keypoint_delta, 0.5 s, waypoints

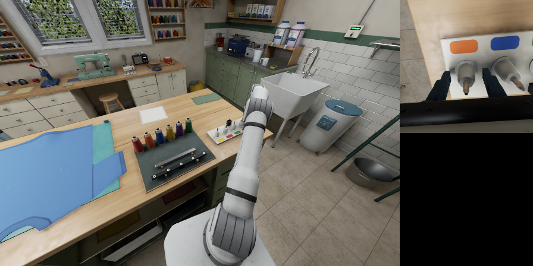R 353 589 774, 0 100 0, -86 0 -51, 55. Base. Camera 1531, 0 68 73, 100 0 0

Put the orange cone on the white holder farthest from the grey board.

R472413489497501502497500502 B500500500
